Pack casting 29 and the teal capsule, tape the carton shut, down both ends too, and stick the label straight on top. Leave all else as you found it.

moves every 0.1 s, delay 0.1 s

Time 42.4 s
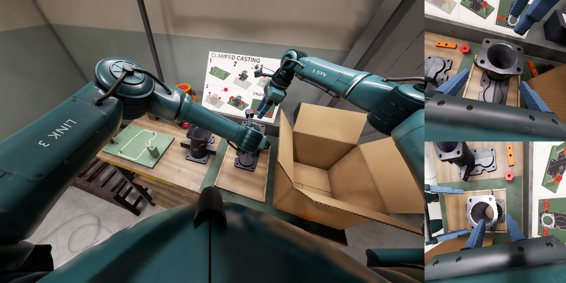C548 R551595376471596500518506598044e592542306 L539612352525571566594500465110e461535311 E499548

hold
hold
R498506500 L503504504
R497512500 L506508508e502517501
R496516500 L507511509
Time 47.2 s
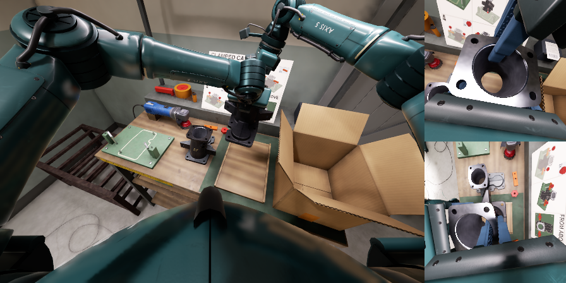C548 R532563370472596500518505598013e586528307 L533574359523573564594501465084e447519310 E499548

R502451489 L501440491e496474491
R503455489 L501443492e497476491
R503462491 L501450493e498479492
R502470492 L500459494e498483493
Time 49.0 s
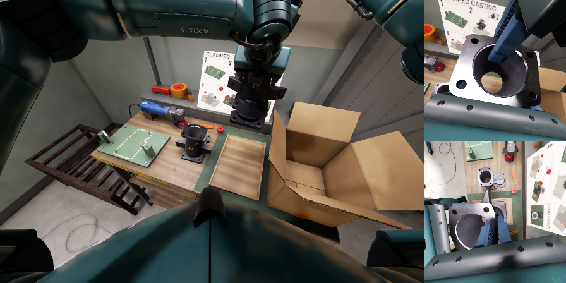C548 R533540365472596501518505598013e585516304 L534551355523572565594501465084e448507305 E499548

B490471495
B489468494
B488466494
B487465494
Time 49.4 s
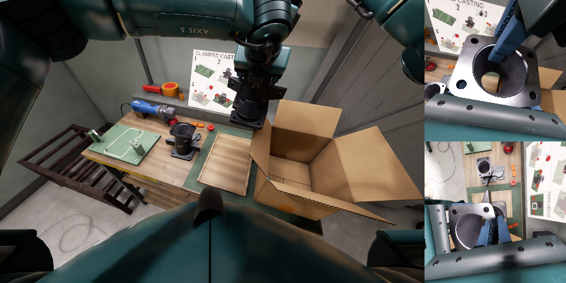C548 R533540365472596501518505598013e584516304 L534551355523572565594501465084e447507305 E499548

B486463493
B486461493
B486461493
B486462493
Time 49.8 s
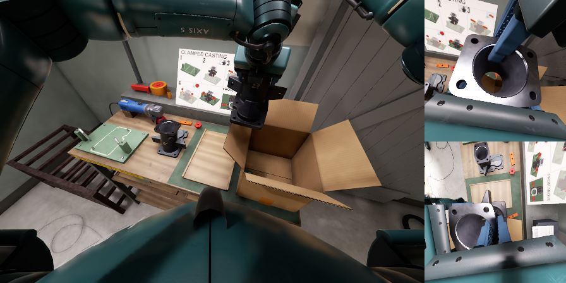C548 R533540365471596501518504598013e586516304 L534551355523572565594501465084e449507305 E499548

B486462493
B487463494
B487464494
B488465494
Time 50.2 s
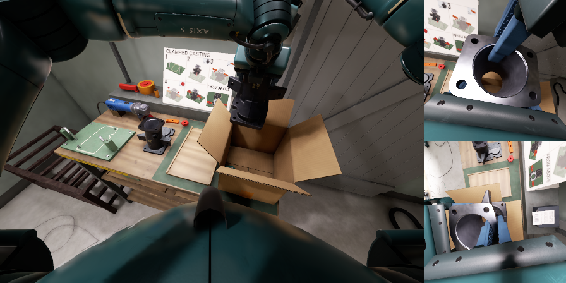C548 R533540365471596501518505598013e584516305 L534551355523572565594501465084e447507305 E499548

B489467494
B490471494
B490474495
B491477496
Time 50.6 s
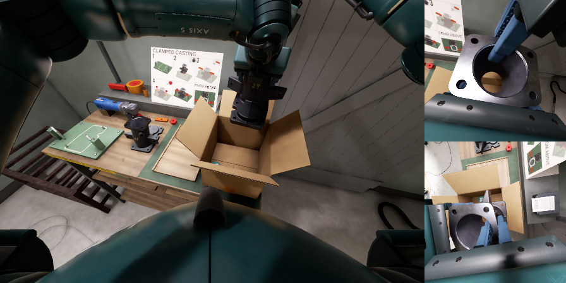C548 R533540365471596501518505598013e584516305 L534551355523572565594501465084e446507305 E499548

B493480497
B495484497
B496489498
B498494499
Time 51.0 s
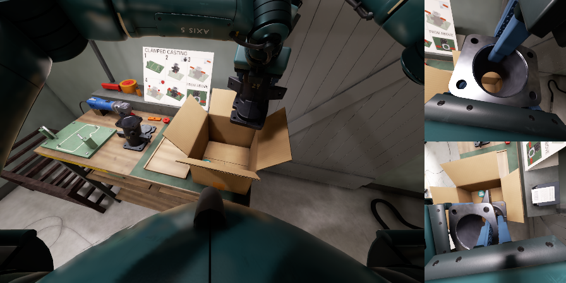C548 R533540365471596501518505598013e584516305 L534551355523572565594501465084e446507305 E499548

B499497500
hold
hold
hold
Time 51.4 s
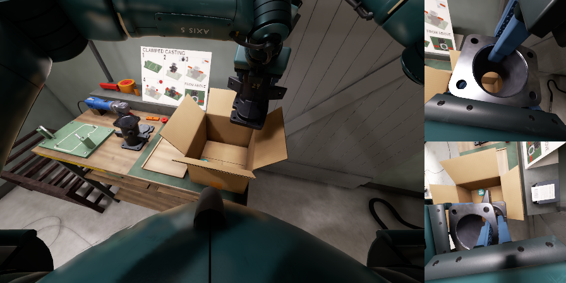C548 R533540365471596501518505598013e584516305 L534551355523572565594501465084e447507305 E499548

R484496495500498500500 L484493493500498500500
R468499494500496500500 L468496492500496500500
R458506494500495500500 L458503492501496500500
R462513494500496500500 L462510492501496500500
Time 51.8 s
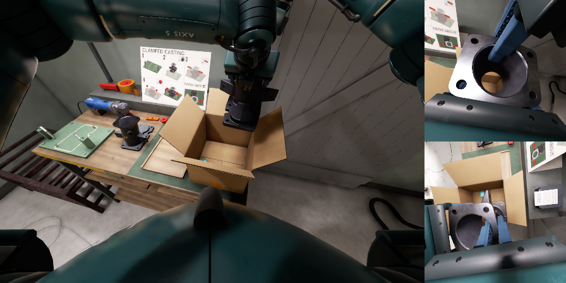C548 R523543365472596500514504599013e579517307 L524554354520572566595501469084e438507305 E499548

R476525494500497500500 L476522493500497500500
R490534496499498501500 L490531494e493514505
R498538497 L498535495e501518507
R499538497 L499536496e504518507
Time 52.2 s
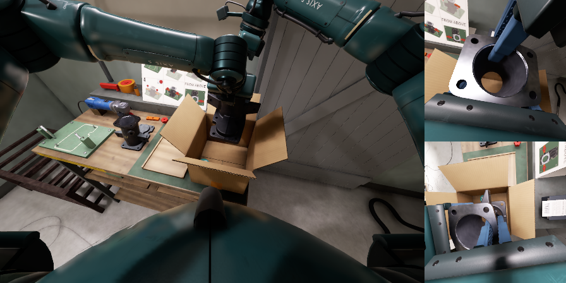C548 R516558364472596499512504599013e578524309 L517569354518572567596502472084e433513308 E499548

R499537496 L499535495500500499500e505517506
R499537496 L499535495e506520506
R500538496 L500535495e506522506
R501537497 L500535496e507522505
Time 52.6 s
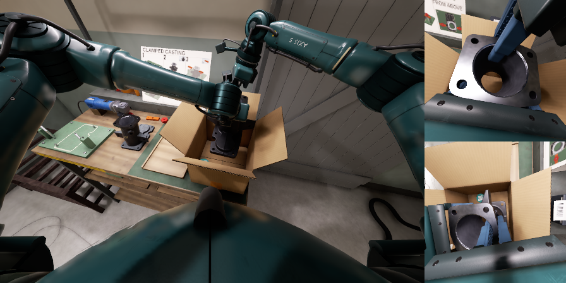C548 R516577364472596499512504599013e582533309 L517588354518572567596501473084e436523311 E499548

R500538497 L500535496e507522504
R500538496 L499536496e508525504
R500536496500499500500 L499534496e507524503
R500536496 L499534495e508525502
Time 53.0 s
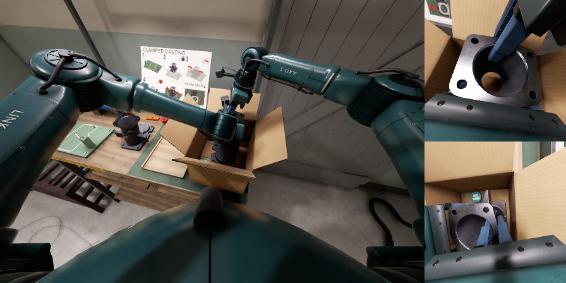C548 R516593364472596500512504599013e582540309 L517604354518572567596501473084e438532312 E499548

R500531496 L499529495e506518501
R500523497e498505500 L499522496e506515500
R500516497e497510500 L499514497e504512501
R500511496e498510500 L499509496e503509500
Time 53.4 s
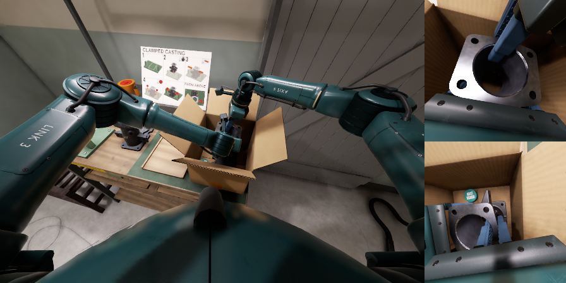C548 R516609364472596500511504599013e582548309 L517620353518572567596501473084e441543312 E499548

R500506497 L499504496e503505500
R500505497 L500503497e504504500
R500504497 L500503497e504504500
R500504497 L499502497e503505500
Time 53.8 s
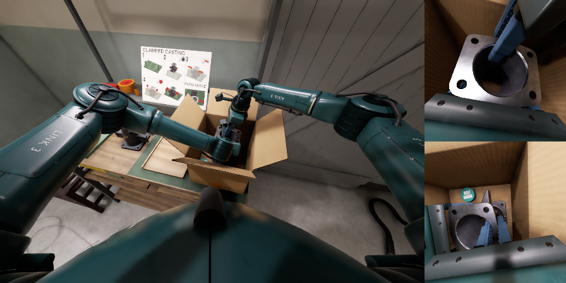C548 R516614364472596500511504599013e581551309 L517625353518572567596501473084e442547312 E499548

R500502496 L499503496e502505500
R500501497 L499504495e503505500
R499501497 L498507495e502507499
R499501497 L498510495e504509499
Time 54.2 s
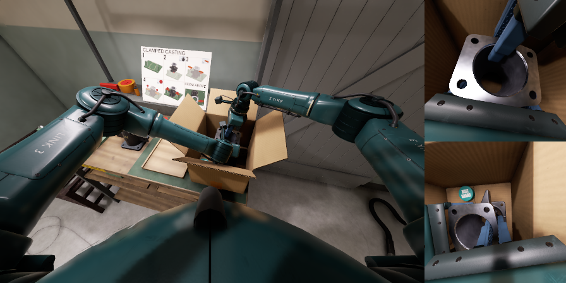C548 R516615364473596500511503599013e581551309 L518626354519572567596500472084e442548313 E499548

L498510495e506507499
R500501497 L498510495e506505500
R500501497 Le507504500
hold
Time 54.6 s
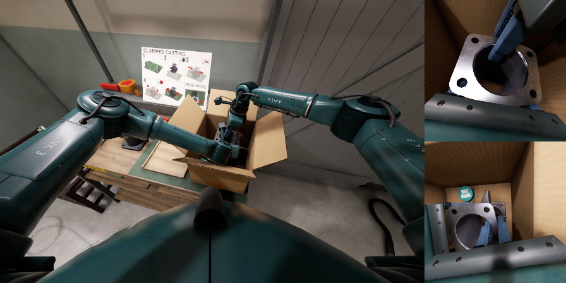C548 R516616365474597500511502599013e580552310 L518627354521570568596499472084e442549313 E499548

R500504497498501503529 L499516497497500503520
R500503497 L499514497
R500501497 L499509498498499503500
L497504499
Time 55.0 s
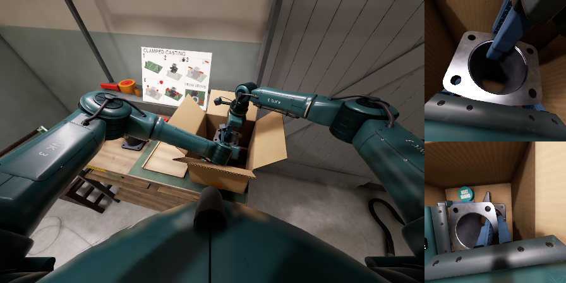C548 R515616364473596500511503599018e580552310 L517629354520571567596500472103e442550313 E499548

R502499499 L497503497
R504497500 L496499494497500502500
R505492500 L495494489494500502500e498485502
R506487500 L494484482490500503500e495477502
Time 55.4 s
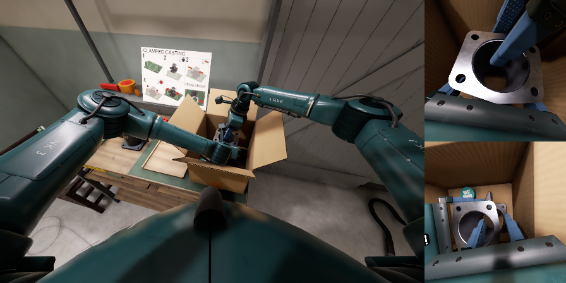C548 R516614364472596500511504599042e582551309 L516627352518574564596501472104e441547313 E499548

R506482500 L492476476486500504500e492471502
R506475500 L492465474483500505500e490466500
R506472500 L492459473481500506500e489465498
R506470501 L494457476483500505500e491468497
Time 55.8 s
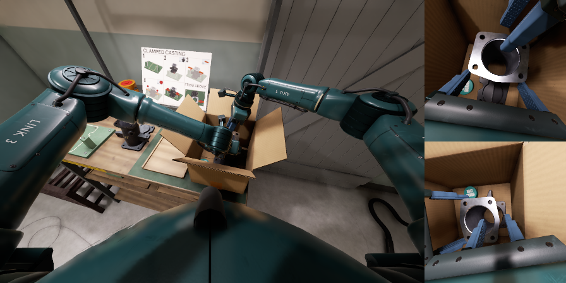C548 R519605364471596499511504599042e584547309 L513614342513588546596501472104e437534313 E499548

R504474500 L495461481487500504500e492474496
R502476501 L496467487490500503500
R501483500 L497476490493500502500
R501490500 L499487495496500501500
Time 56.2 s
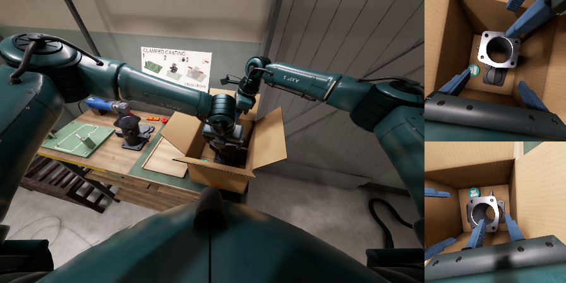C548 R520595364471596499511504599042e585542309 L511600335509594533596501472104e434525312 E499548

L500495498
hold
hold
R501496500500501500540 L495487496498506501460
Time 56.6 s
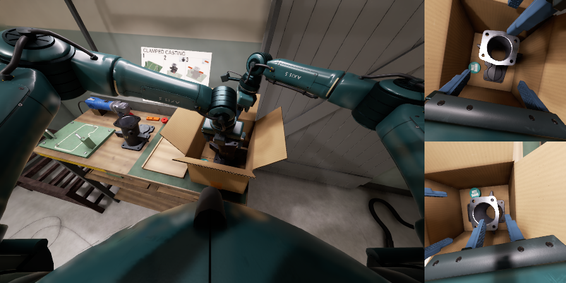C548 R520594364471596499511504599042e586542309 L511598335508595531596501472104e434524311 E499548

R503491501501501501540 L490473491496512502460
R504486501501502502540 L485462488495516503460
R504485501501503502540 L483459485495519503460
R504483501502503502540 L482458481495523503460
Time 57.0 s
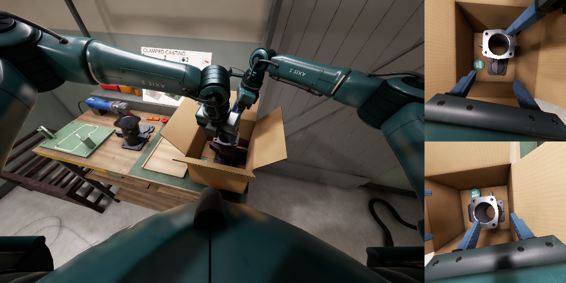C548 R521590365469595501513504599069e587540308 L506587331510596524589502455077e428520310 E499548

R505482501502503503536 L482463478495525502460
R506481502501503503500 L484474476497526500460
R507480503501504503500 L485485474499527498460
R507480505502504503500 L486495472500527496460
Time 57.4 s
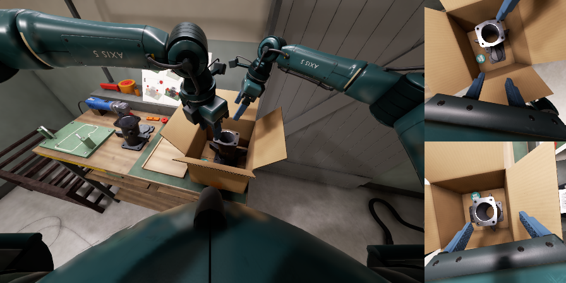C548 R523582365466594504518502598105e591538307 L499573321517597515567500426041e416515305 E499548

R507481507502503503500 L488500470501526495464
R507483509501503502500 L489501471502526495500
R508485512501503502500 L489501471502526495500e476511488
R508487514501503502500 L488501470501526495500e477511487
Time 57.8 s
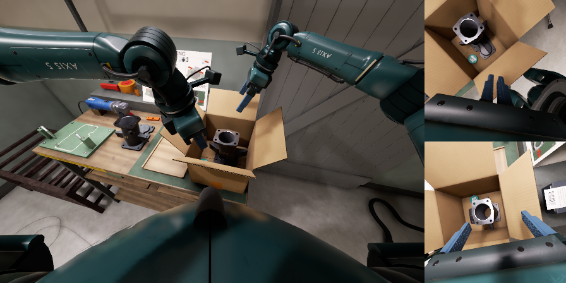C548 R527573369462592509523500597110e593535305 L493572307530595507529498404000e401520299 E499548

R509489516501502502500 L487501470501527495500e477512486
R508492516501502501500 L487501470501526495500
R507495516 L488501471501525495500
R506497516 L489502474501523496500
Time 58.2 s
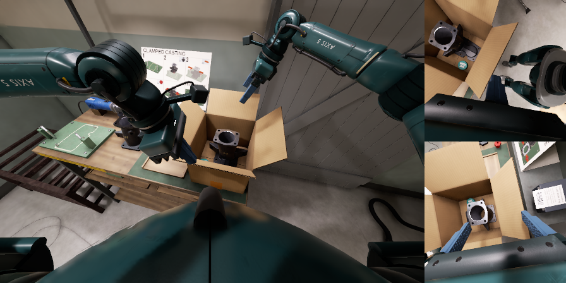C548 R530570375461591511526500597110e591534306 L488572296537593497495499400000e393524294 E499548

R506499516501500501500 L492504480501518497500
R505500515 L495516488501510499500
R505501514500501500500 L499530496500504500500
R504501512 L500540500
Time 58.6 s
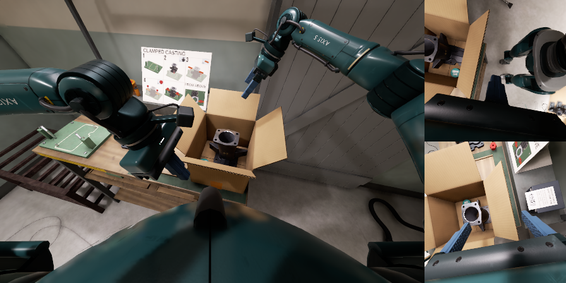C548 R533569382460591511526500596110e585533309 L485579289539592491474501404000e388532291 E499548

R504501511 L500541502e499518502
R503501510 L503531511
R503500509 L506515523
R503501508 L508499532
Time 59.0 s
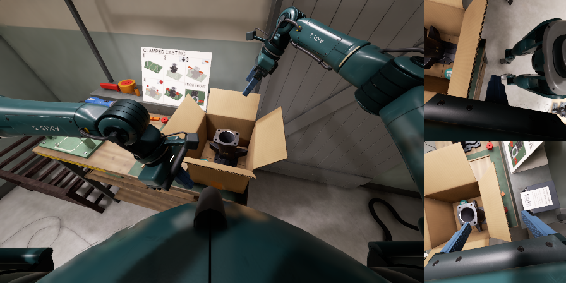C548 R534570386460591511527500596110e581533310 L487592294539592490473501404000e390538293 E499548

R503503506 L509488537
R501516503 L510485540
R501531502 L510491542
R500541501 L510501542
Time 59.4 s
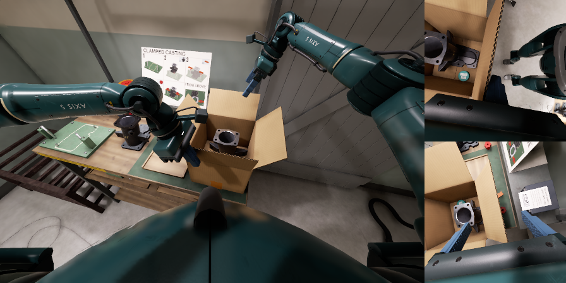C548 R535576388460591511527500596110e579536311 L491587310539592490473501404000e396537298 E499548

R500541499 L510510541
R497533488 L509519537e518508512
R494521477 L508527533
R492503469 L507531528
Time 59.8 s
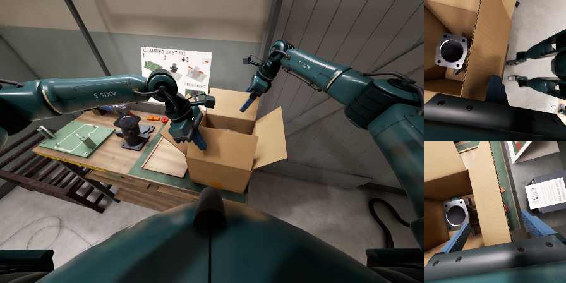C548 R534590383461591512527499596110e586543309 L495593326539591490473501404000e403540303 E499548

R491489465 L506530523
R490484462 L504525519
R489489459e524490487 L502521513
R489497458 L501514507
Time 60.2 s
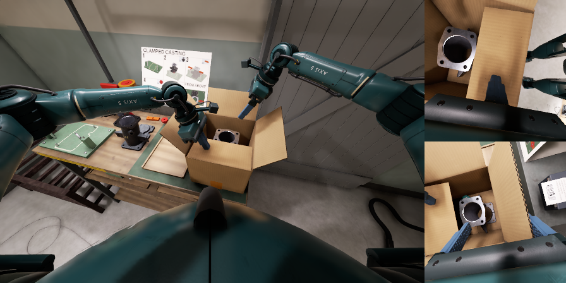C548 R530585368461591513527498596110e598540303 L497603333539591490473501404000e408545305 E499548

R489505459
R490515462
R490524465499499501500 L500502500
R492529470
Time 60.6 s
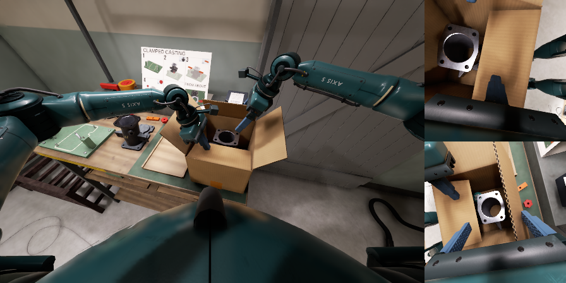C548 R525589352461591513527498596110e605541298 L497605334539591490474501404000e408546305 E499548

R493530475
R494525481
R496521487
R498513493
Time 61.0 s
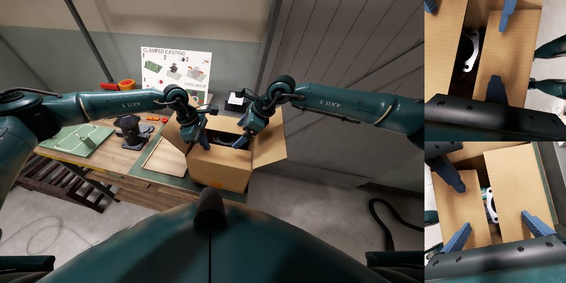C548 R523599345460591513527498596110e607545296 L497605334539591490474501404000e408546305 E499548

hold
hold
hold
L498485503
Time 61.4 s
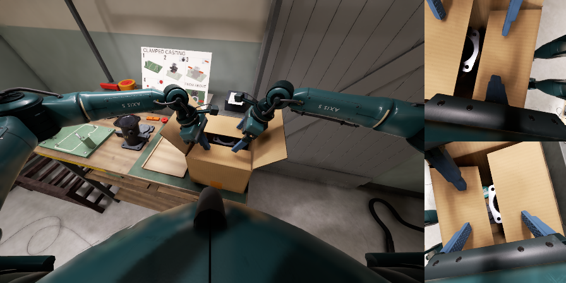C548 R523600344460591513527498596110e607546295 L497605334539591490474501404000e408546305 E499548

L496467507
L494455509
L494452509
L492450511
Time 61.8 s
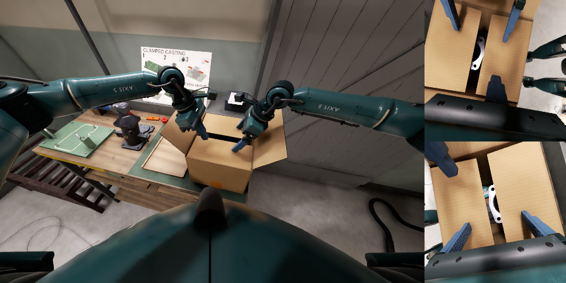C548 R523600344460591512527499596110e607546295 L495588337539591491474501404000e407538305 E499548

L489453512
L478466516e495481496
L466479520e489488493
L457490523e484499491
